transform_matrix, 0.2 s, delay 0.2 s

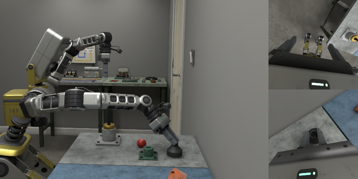R 679 -443 867, 60 -35 -72, -50 -87 0, 26. L 403 89 1088, 0 0 -100, 0 -100 0, 110. Base. Camera 360 -1569 1294, 12 98 -18, 99 -12 1
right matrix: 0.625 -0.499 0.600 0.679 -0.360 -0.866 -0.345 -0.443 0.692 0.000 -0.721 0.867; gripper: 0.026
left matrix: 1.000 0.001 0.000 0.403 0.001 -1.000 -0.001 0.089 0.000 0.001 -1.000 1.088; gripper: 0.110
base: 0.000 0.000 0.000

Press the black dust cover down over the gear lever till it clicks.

right matrix: 0.610 -0.533 0.587 0.633 -0.386 -0.846 -0.368 -0.410 0.693 -0.002 -0.721 0.937; gripper: 0.000
left matrix: 1.000 0.001 0.001 0.402 0.001 -1.000 -0.001 0.089 0.001 0.001 -1.000 1.088
